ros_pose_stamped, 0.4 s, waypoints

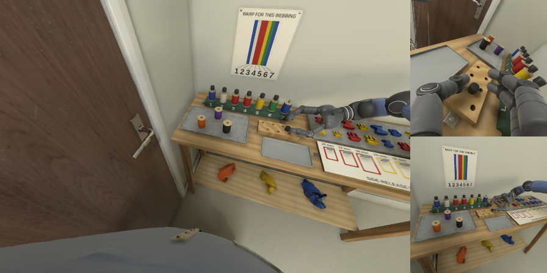R 707 -245 72, -16 90 -41, 84 34 42, 35, tips 0 -30 176, 15 28 178, -15 29 178. Base. Camera 130 14 542, 63 19 -76, 28 -96 -1
pose: {position: {x: 0.7069, y: -0.2454, z: 0.0724}, orientation: {x: -0.372, y: -0.751, z: -0.438, w: 0.324}}
gripper: {position: 0.0355}
thumb: {thumb_x: 0.0000, thumb_y: -0.0297, thumb_z: 0.1763}
index: {index_x: 0.0152, index_y: 0.0278, index_z: 0.1777}
middle: {middle_x: -0.0152, middle_y: 0.0287, middle_z: 0.1778}
base: {forward: 0.0000, left: 0.0000, turn_left: 0.000}

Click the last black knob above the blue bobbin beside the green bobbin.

pose: {position: {x: 0.7085, y: -0.2442, z: 0.0885}, orientation: {x: -0.256, y: -0.883, z: -0.352, w: 0.176}}
gripper: {position: 0.0357}
thumb: {thumb_x: 0.0000, thumb_y: -0.0295, thumb_z: 0.1763}
index: {index_x: 0.0152, index_y: 0.0275, index_z: 0.1777}
middle: {middle_x: -0.0152, middle_y: 0.0289, middle_z: 0.1778}
base: {forward: 0.0000, left: -0.0001, turn_left: 0.000}
